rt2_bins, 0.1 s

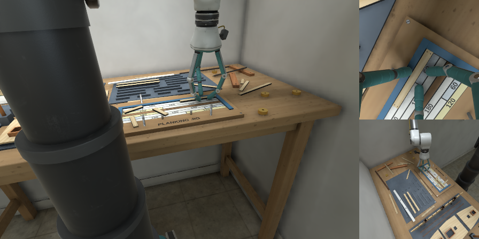R 261 -312 846, 10 -1 -99, -99 10 -10, 26, tips 0 -20 199, 17 9 199, -16 9 199. Base. Camera -240 -78 1070, 84 -25 -49, -32 -95 -6

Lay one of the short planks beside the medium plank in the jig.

0 128 128 128 128 128 128 213 128 128 128 128 128 128 128 128 128 128 128 128
